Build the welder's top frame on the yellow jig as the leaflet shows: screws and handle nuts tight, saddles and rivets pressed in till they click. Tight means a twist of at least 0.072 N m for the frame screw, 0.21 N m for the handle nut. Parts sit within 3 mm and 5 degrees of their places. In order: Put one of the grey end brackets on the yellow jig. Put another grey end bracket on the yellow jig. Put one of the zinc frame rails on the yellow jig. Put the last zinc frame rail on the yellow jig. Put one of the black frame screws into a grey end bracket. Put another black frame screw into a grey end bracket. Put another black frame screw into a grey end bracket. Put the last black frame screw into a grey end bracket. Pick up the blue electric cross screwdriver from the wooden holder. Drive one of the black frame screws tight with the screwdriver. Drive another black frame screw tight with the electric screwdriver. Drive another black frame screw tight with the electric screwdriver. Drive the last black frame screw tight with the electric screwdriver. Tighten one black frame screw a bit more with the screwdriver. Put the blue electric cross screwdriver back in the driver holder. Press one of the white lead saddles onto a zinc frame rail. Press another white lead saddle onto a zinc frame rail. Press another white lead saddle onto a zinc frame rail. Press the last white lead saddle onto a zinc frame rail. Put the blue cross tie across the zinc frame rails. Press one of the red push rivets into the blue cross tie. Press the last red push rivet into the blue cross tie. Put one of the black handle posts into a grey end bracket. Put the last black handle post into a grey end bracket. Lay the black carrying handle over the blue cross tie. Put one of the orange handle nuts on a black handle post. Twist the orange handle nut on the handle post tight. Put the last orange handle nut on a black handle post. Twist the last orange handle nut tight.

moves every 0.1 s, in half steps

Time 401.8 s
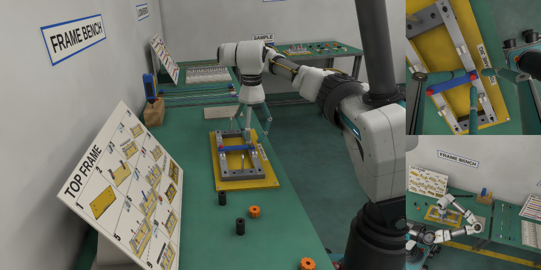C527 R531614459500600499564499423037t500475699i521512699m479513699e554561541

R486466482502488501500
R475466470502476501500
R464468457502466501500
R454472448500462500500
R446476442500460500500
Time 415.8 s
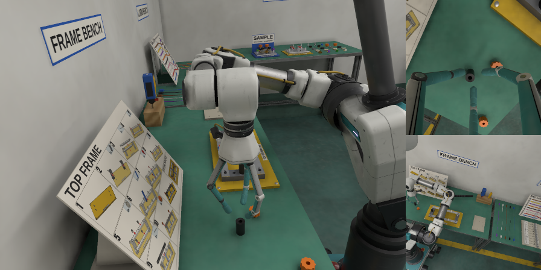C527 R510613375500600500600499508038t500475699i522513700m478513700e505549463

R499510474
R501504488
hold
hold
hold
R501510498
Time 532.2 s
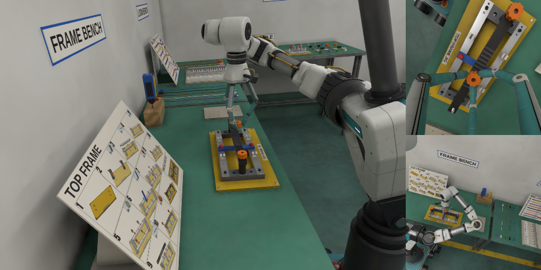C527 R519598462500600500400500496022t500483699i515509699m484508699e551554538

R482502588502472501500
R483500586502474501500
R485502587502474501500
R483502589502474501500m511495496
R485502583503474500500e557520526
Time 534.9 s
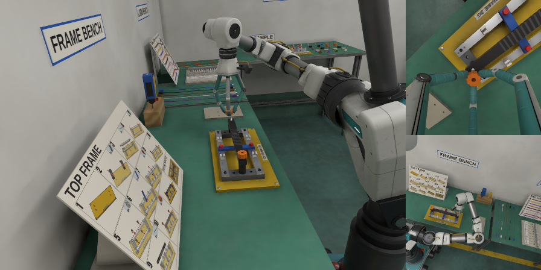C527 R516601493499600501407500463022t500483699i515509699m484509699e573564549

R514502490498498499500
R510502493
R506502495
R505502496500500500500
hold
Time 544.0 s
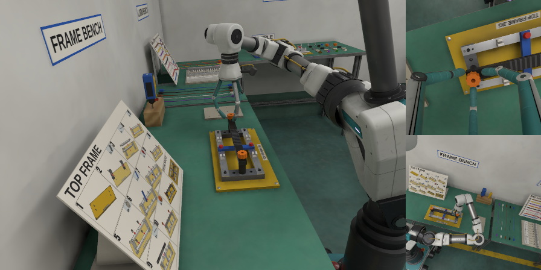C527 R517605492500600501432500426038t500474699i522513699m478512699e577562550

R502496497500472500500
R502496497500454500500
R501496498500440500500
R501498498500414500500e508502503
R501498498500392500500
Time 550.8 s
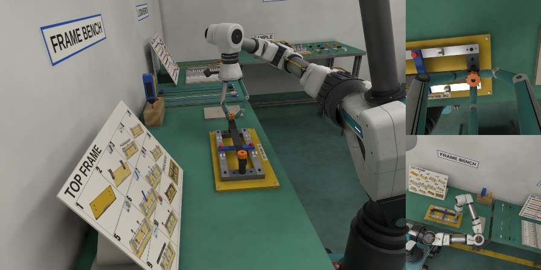C527 R516605493500600500556500583023t500482698i515508699m484509699e576564550

R502498497500608500500
R502496497500606500500
R502496497502606501500m509492497
R502498497500608500500e506496502
R502498497500608500500
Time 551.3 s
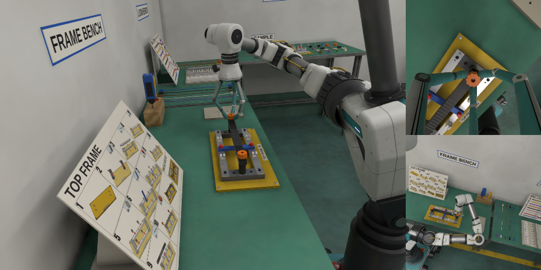C527 R516605493500600500600500507023t500482698i515508698m484509699e576564550

R502496497500608500500
R502496497500608500500
R501498496500608500500
R501498496500606500500
R501498496500606500500e506496502
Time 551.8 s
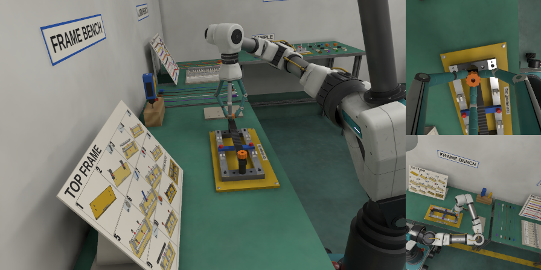C527 R517605493500600500573500431023t500482698i515508698m484509699e576563550

R502496497500608500500
R502496497500608500500
R502498497500608500500
R501498498500608500500
R501496498500608500500
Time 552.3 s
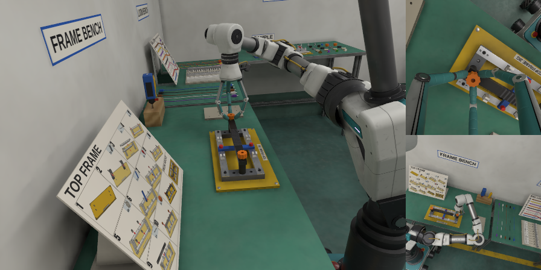C527 R517605493500600500498500400023t500482698i515509698m484509699e577563550

R501496498500606500500e508496503
R502496497500594500500
R502496497502572501500
R501498498500548500500i491496497m511493496
R501498498500530500500
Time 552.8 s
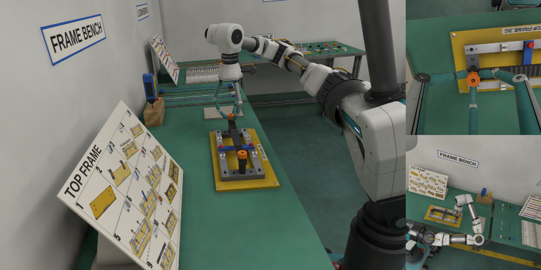C527 R517605492500600500443500418023t500482698i515509699m484509699e577562550

R501496498500518500500
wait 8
Rt500503499i495498499m505496498
Rt500499500i499500500m500500501
Ri501500500m499500500
Rt500498500i501501500m499501500
Rt500498500i502501499m498501499
Rt500497500i502502500m498501500
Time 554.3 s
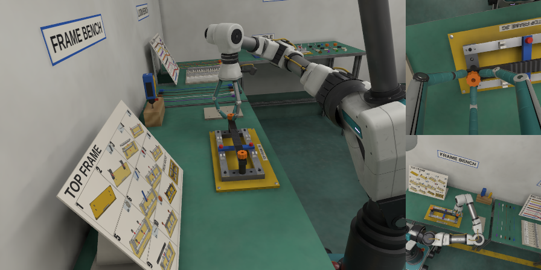C527 R517605492500600500439500421028t500479698i517510699m482511699e577562550

Ri503502500m497502500
Rt500497500i504502500m497502500
Rt500497501i503502500m497501500
Rm498501500
Rt500498501i501501501
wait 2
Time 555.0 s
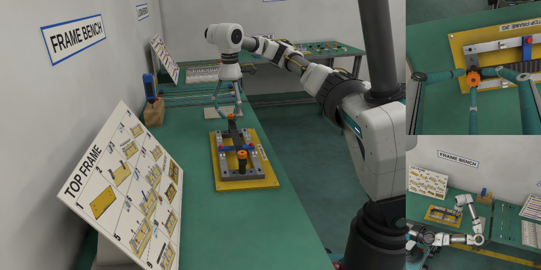C527 R517605492500600500439500421038t500474700i522513700m478513699e577562550

R501496498500486500500
R501496498500472500500
R501498498500456500500
R501498498500440500500
R501498498500414500500
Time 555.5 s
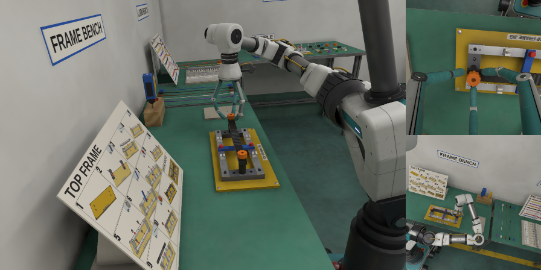C527 R517605492500600500459500409038t500474700i522513700m478513699e577562550

R502496497500392500500e505502503
R502496497500378500500
R502496497502372501500
R501498498502370501500
R503498500500370500500
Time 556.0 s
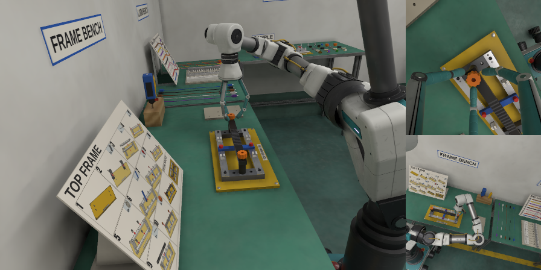C527 R517605493500600500556500417038t500474700i522513700m478513699e577563550

R503498500500370500500e506504502
R502498497500370500500
R502496497502370501500
R502498497500368500500
R501498498500368500500
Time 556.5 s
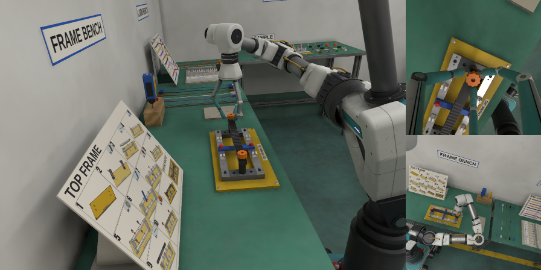C527 R516605494500600500600500503038t500474700i522513700m478513699e576563550

R501498498500370500500e503502502
R501496498502370501500
R501496498502370501500
R502496497500370500500
R502498497500370500500
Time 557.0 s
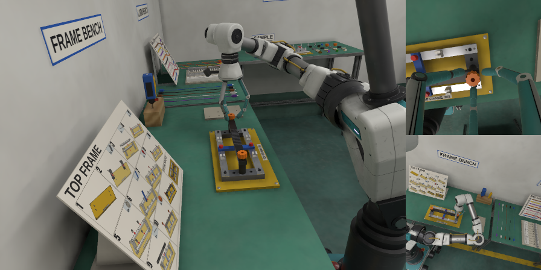C527 R516605493500600500551500586038t500474700i522513700m478513699e576564550

R502498497500370500500e504504501
R502498497500370500500
R502496497500370500500
R501500498500368500500
R500498500500368500500e503506502
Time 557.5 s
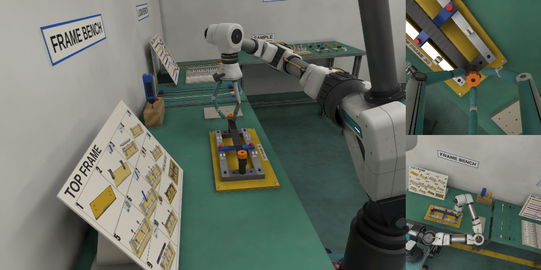C527 R516605492500600500455500589038t500474700i522513700m478513699e576565550

R503498500500370500500
R502496497502370501500
R502496497502370501500e503502500
R502496497501370498500
R502496497501374498500
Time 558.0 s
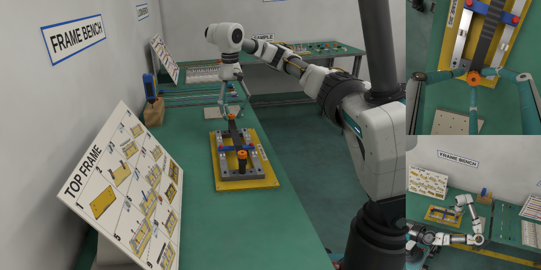C527 R516605492499600500402499520038t500474700i522513700m478513699e576565550

R501500498500392500500
R501498498500416500500
R504496498500450500500
R502496497
hold
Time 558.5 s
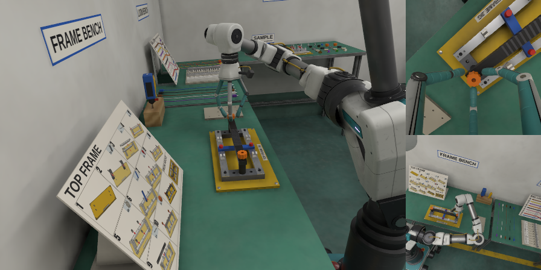C527 R517605492500600500407500463038t500474700i522513700m478513699e575566550

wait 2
Rt500506500i495497500m504497500
Rt500511500i490494500m509495500
Rt500507500i495497500m505497500
Rt500505499i494496498m506497499
Rt500506497i491495496m507496497
hold
Rt500508498i490494497m509495497
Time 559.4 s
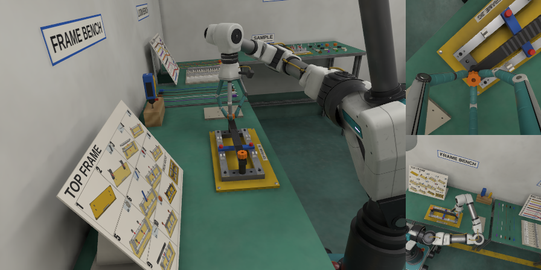C527 R517605492500600500407500463023t500482699i516509699m484509699e575566550

hold
Rm509494497
Ri490494497
hold
Ri489493496
R501498498502506501500t500508497m510494497
R501500498502520501500t500509497
R501500498500534500500i488493496
R501500498500544500500m510493497e508496503
R501498498500560500500i486494496m510492497
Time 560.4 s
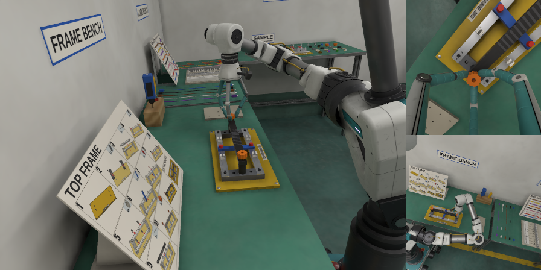C527 R517605492500600500402500479022t500483699i516508699m485510699e575566550

R501498498500580500500t500510497m510491496
R501498498500596500500
R502500497500606500500
R502500497500608500500
R501498498500608500500e509498501
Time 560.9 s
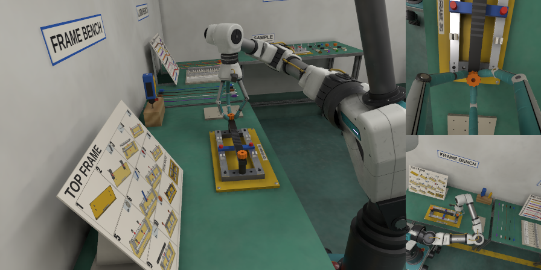C527 R516605492500600500412500548022t500482699i515508699m485509699e575565550

R501498498500606500500
R502498497502606501500
R502500497502608501500
R501498498500608500500
R503498500499608502500e510498503
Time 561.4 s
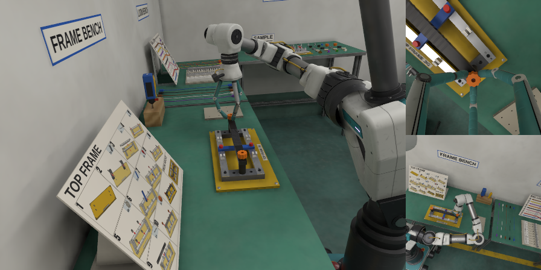C527 R516605492500600501476499597022t500483699i515508700m485509699e575565550

R503498500499608502500
R501498498500608500500
R502498497500606500500
R502498497500606500500
R504498498500606500500
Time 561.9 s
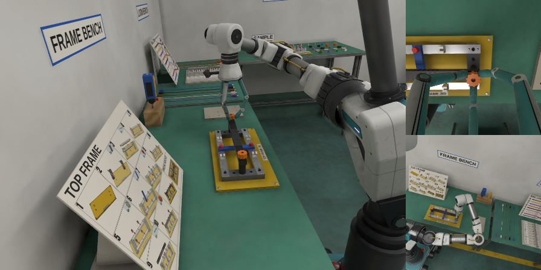C527 R516605493500600500548500588022t500483699i515508700m485509699e576564550

R503498500500608500500e508496503
R501498498500608500500t500510497i486495495m510491496
R502498497500608500500
R502498497500608500500
R502498497500608500500
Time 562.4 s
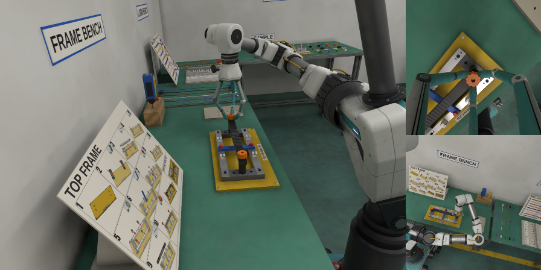C527 R516605494500600500599500515022t500482699i514509699m484509699e577564550

R502498497500608500500i488494496m511491496
R502498497500606500500e506496502
R502498497500606500500
R502498497500608500500
R502498497500608500500
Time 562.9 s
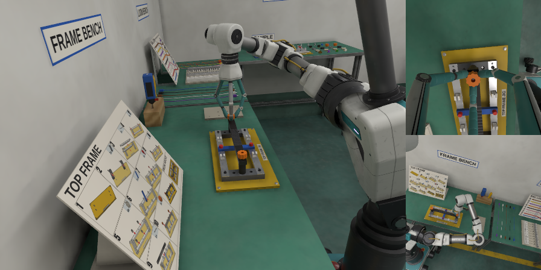C527 R517605493500600499578500438022t500482699i515508699m484509699e577563550

R501498498500608500500
R501498498500608500500
R501498498500608500500e506496502
R501498498500608500500
R501496498500606500500
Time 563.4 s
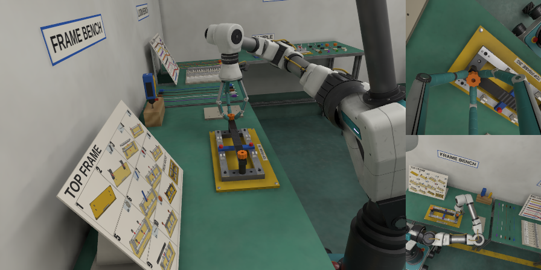C527 R517605493500600500506500400022t500483699i515509699m484509699e577562550

R501498498500606500500
R501498498500594500500
R501496498500572500500
R501496498500548500500
R501498498500530500500
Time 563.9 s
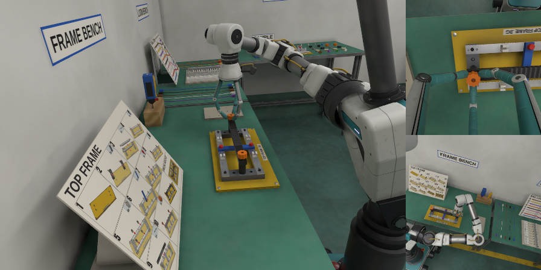C527 R517605492500600500445500416022t500483699i515509699m484509699e577562550

R501498498502518501500
Rt500509498i488493496
hold
R501498498500500500500
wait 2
Rt500505499i494497498m506495498
Rt500501500i500500501m500500501
Rt500499500i501500500m499500500
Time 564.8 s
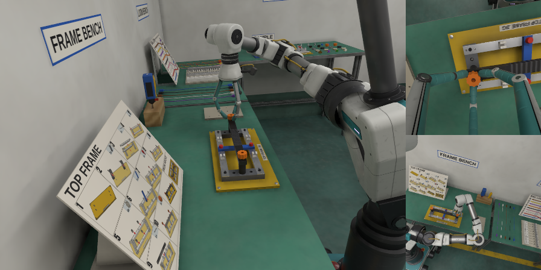C527 R517605492499600500439500421026t500481700i517509700m483510700e577562550

Rt500498500i501501500m498501500
Rt500498499i501501499
Rt500497500i502501500m497501500
Rt500494500i506503500m495503500
Ri505503500
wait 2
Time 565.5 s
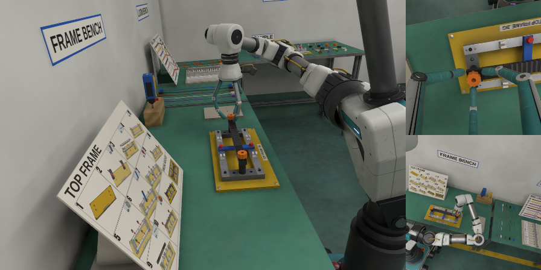C527 R517605492499600500439500421039t500474699i523513700m477513700e577562550

hold
hold
R502496497500486500500
R502496497500472500500
R502496497500456500500e506498502
R501496498500440500500
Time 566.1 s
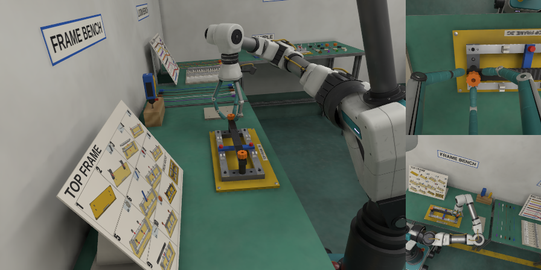C527 R517605492500600500455500411039t500474699i523513700m477513700e577562550

R501496498500416500500
R501498498500392500500
R501498498502378501500
R502498497502372501500e502504501
R502498497502370501500
